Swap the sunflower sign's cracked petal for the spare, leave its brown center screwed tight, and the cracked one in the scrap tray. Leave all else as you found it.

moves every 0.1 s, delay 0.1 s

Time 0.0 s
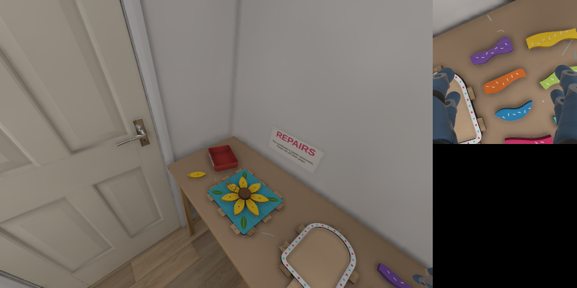C537 R627618256535591523530512405126t518426647i518574647m482574647r482426647e571476217 E554537

hold
B504500500
B513500500
B521500500
B519500500
B509500502
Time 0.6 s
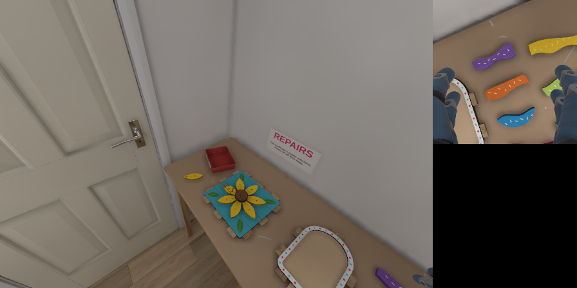C537 R625616260535591523531512406126t518426647i518574647m482574647r482426647e569474220 E554537

B500500510
B498500523
B499500536
B500500548
B500500559
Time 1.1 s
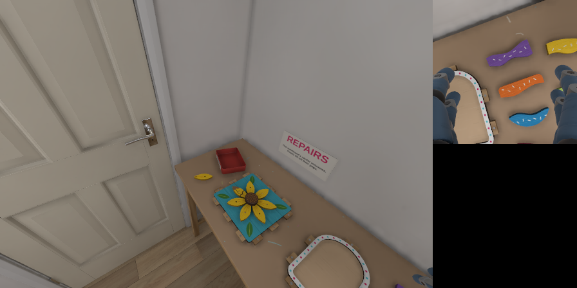C537 R623616261535591523531512406126t518426647i518574647m482574647r482426647e569474220 E554537

B500500567
B500500571
B500500574
B500500574
B500500572
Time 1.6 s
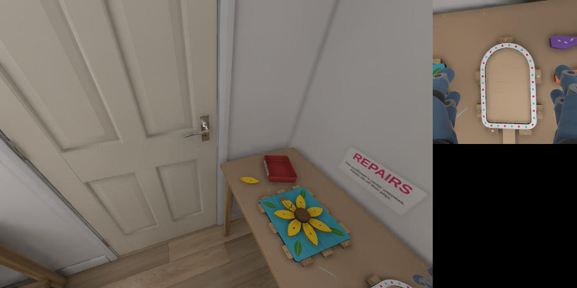C537 R623618262534591524533512406126t518426647i518574647m482574647r482426647e571476219 E554537

B500500566
B500500559
B500500549
B500500538
B500500525
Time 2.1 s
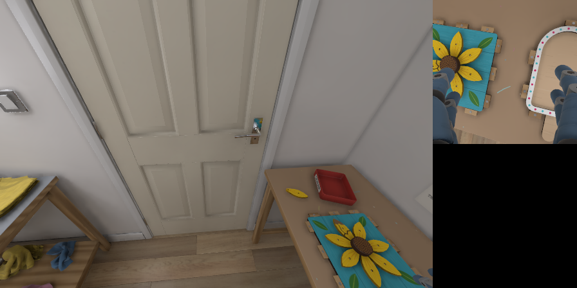C537 R622615266534591524533512406126t518426647i518574647m482574647r482426647e569473224 E554537

B500500511
hold
hold
R507500507501499495500t500503500i500498500m500498500r500502500 B500500501
R515501515502497489500t500506500i500494500m500494500r500506500
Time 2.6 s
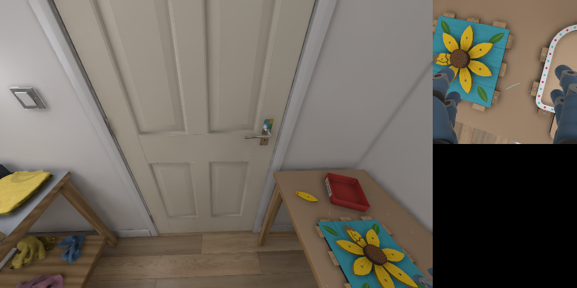C538 R626619259535591523531512406126t518426647i518574647m482574647r482426647e571477220 E554537

R518501523503493485500t500509500i500491500m500491500r500509500
R518500530504488482500t500510500i500490500m500490500r500510500
R513500538505485481500t500509500i500490500m500490500r500510500
R505499543506483481500t500507500i500489500m500489500r500511500
R494498550506481485500t500505500i500496500m500496500r500504500
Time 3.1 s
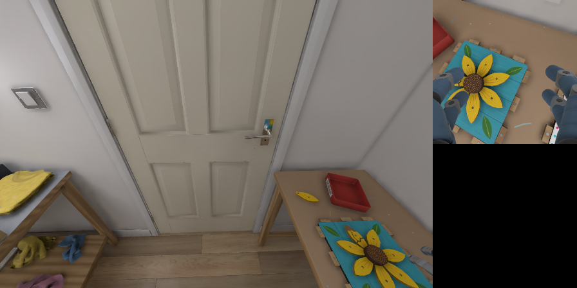C538 R635619276555574538551506414104t518440647i518560647m482560647r482440647e578482230 E554537

R486498555505480490500t500505500i500496500m500496500r500504500
R484498549503482494500t500499500i500495500m500495500r500505500
R487499537501486498500t500511501i500475499m500475499r500525499
R493499520t500498500i500499500m500499500r500501500
R498500506500498500500t500501499
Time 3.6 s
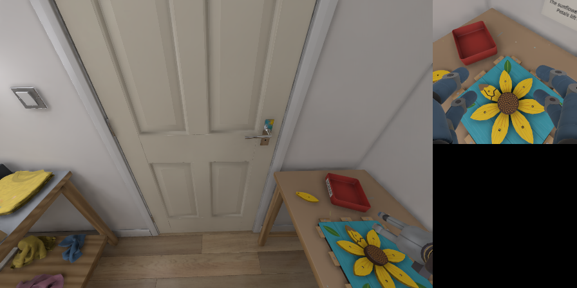C538 R629618301549565558575502434079t518449648i518543647m482543647r482457647e579487241 E554537

Rt500500499i500509500m500509500r500491500
R500500500t500501499i500505499m500505499r500495499
E498500
Rt500499500 E482500
E452500
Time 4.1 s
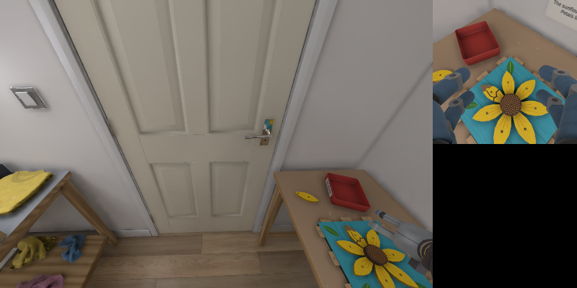C538 R628618301549565559576502435089t518447646i518553647m482553647r482447647e579487242 E553537

E418500
E393500
E385500
E397500
E426500
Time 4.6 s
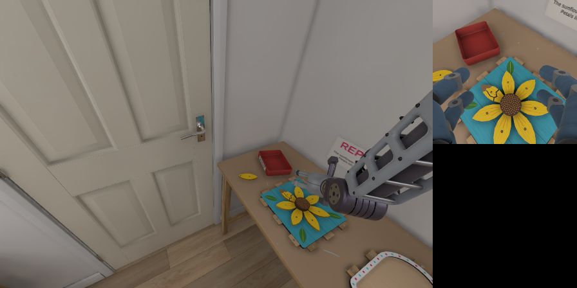C537 R586614347522565573595502470090t518447647i518553646m482553646r482447646e564483273 E526537

hold
hold
hold
hold
hold
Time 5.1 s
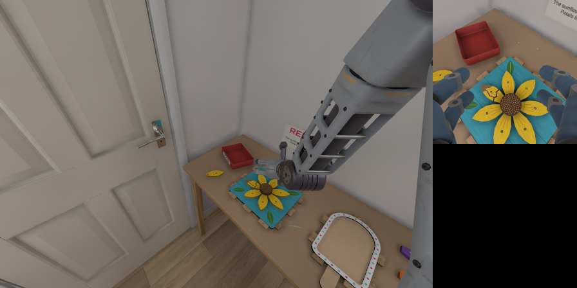C537 R552614367502565576600502495090t518447647i518553646m482553646r482447646e550483290 E515537

hold
hold
R501510503494500500500t500505500i500496500m500496500r500504500
R502520507488500500500t500508500i500493500m500493500r500507500
R502528510482500501500t500511500i500490500m500490500r500510500
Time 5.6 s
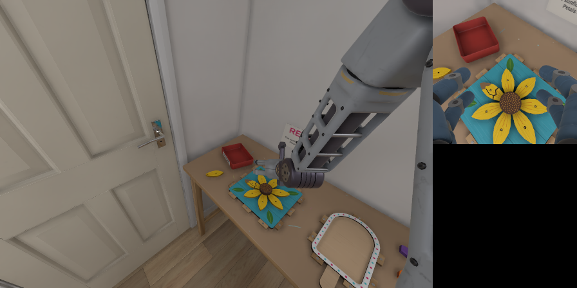C537 R552617368502569572600502496086t518449647i518551646m482551646r482449646e550484291 E515537

R502530509479500501500t500509500i500489500m500489500r500511500
R502529506477501500500i500495500m500495500r500505500
R502526503476501501500t500504500i500495500m500495500r500505500
R502522501477501502500t500499500i500499500m500499500r500501500
R503518498477505502500t500508499i500485498m500485498r500515498
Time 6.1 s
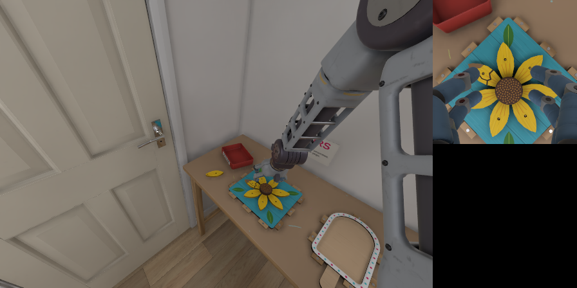C537 R553633370501592539600501494064t518460647i518541646m482541646r482459646e551490300 E515537

R501512496479519506500t500501500i500499500m500499500r500501500
R502509495481535507500t500504500i500496500m500496500r500504500
R502509495484545506500t500499500i500504501m500504501r500496501
R501512496487549504500
R500515498493550503500t500499500
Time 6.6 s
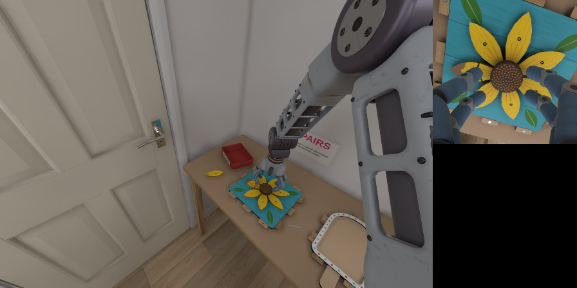C537 R554639367500600505581502441056t518464646i518536646m482536646r482464646e552498309 E515537

R500517500498549501500
R500515500500542500500
R500511500500533500500
R500505500500520500500
hold
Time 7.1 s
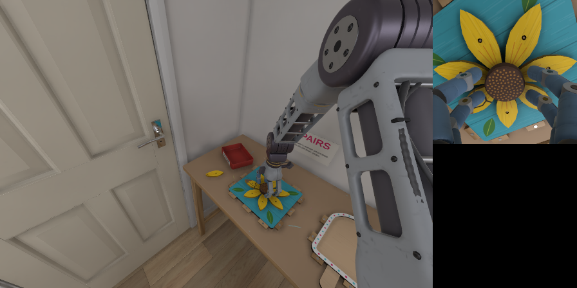C537 R554647367500600500518500402058t518463646i518537647m482537647r482463647e552504315 E515537

hold
Rt500501500i500499500m500499500r500501500
R500501500t500505500i500495500m500495500r500505500
R500501500500499500500t500508500i500492500m500492500r500508500
R500501500t500505500i500495500m500495500r500505500
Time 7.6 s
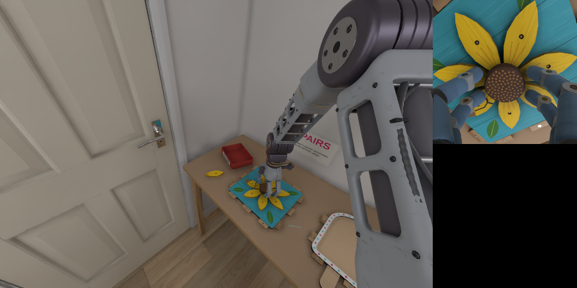C537 R554647367500600500516500401053t518466646i518535647m482535647r482465647e552505315 E515537

R500501500t500505500i500495500m500495500r500505500
R500502500500497500500t500501500i500498500m500498500r500502500
R500501499500487500500t500509498i500486497m500486497r500514497
R500500499500474500500t500519494i500472490m500472490r500529490
R500500500500459500500t500527489i500462483m500462483r500539482
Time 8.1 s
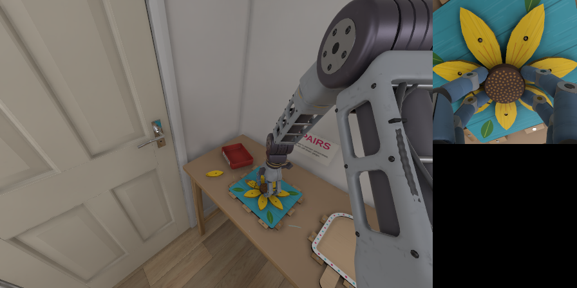C537 R554647366500600500530500404039t519472646i518527646m482528646r482471647e552505315 E515537

R500500500500447500500t500524491i500468486m500468486r500534485
R500499500500442500500t499520494i500473490m500472490r500529489
R500499500500441500500t499517495i500475491m500475492r500526491
R500499500500441500500t499516495i500477492m500477493r500524492
R500500500500440500500t499515495i500479493m500479493r500522492
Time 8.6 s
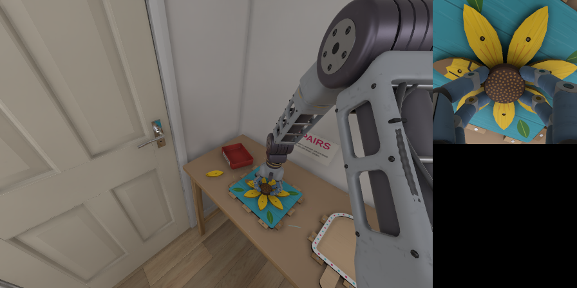C537 R554647367500600500597500474037t519473646i518526646m482526646r482473646e552505315 E515537

R500500500500440500500t499514496i500480494m500480494r500521493
R500499500500441500500t499513496i500481494m500481494r500520494
R500499500500441500500
R500500499500440500500t499512496i500482494m500482494r500519494
R500500499500440500500
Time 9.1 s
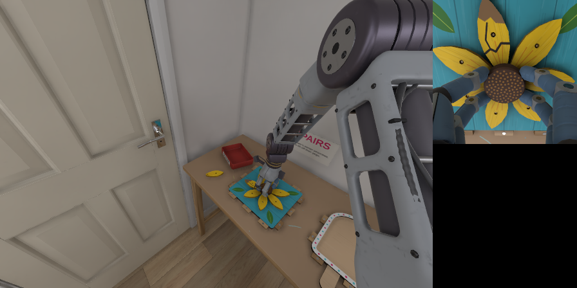C537 R554647367500600500566500576037t519473646i518527646m482527646r482473646e552505316 E515537

R500500500500441500500t499512497m500482495
R500500500500441500500
R500500500500440500500t499513496i501481494m501481494r501520494
R500500500500440499500
R500500500500441499500
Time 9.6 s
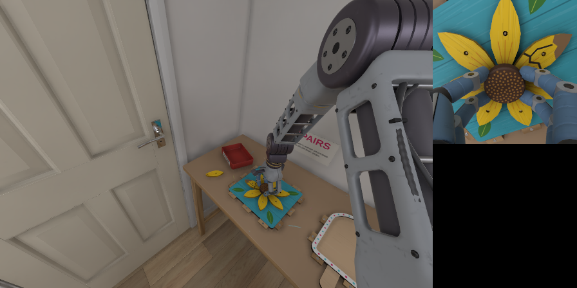C537 R554647367500600500461500592038t519473646i518527646m482527646r482473646e552505315 E515537

R500500500500441500500
R500500500500440500500
R500500500500440500500
R500500500500441499500
R500500500500441499500
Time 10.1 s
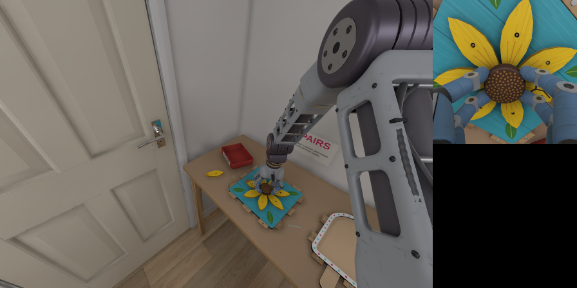C537 R554647367500600500400500505037t519473646i518527646m482527646r482473646e552505315 E515537

R500499500500440500500
R500500500500440500500
R500500500500442500500
R500500500500448499500
R500500500500458499500t499512497i501482494m501482495r501519494
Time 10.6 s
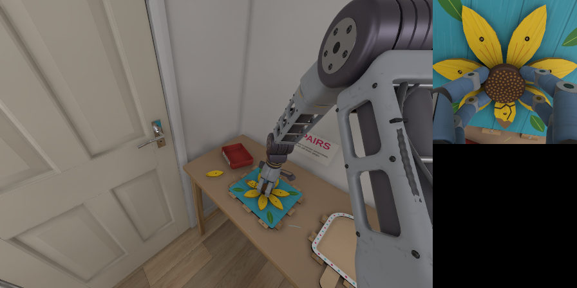C537 R554647366500600500450500413037t519473646i518527646m482527646r482473646e552505315 E515537

R500500500500475500500
hold
hold
hold
Rt500506499i501491498m501491498r501510498
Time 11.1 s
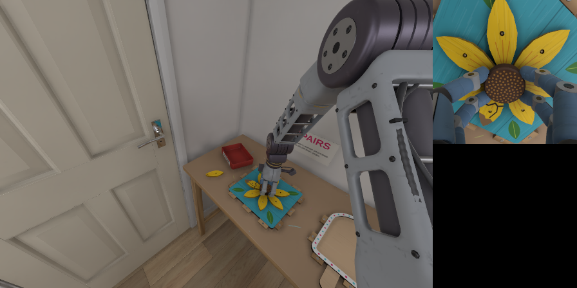C537 R554647366500600500479500402038t519473646i518527646m482527646r482473646e552505315 E515537

Rt500501500i500499500m500499500r500501500
Rt500499500i500501500m500501500r500499500
R500500500
R500500500500501500500t500499500i500501500m500501500r500499500
R500500500500503500500t500499500
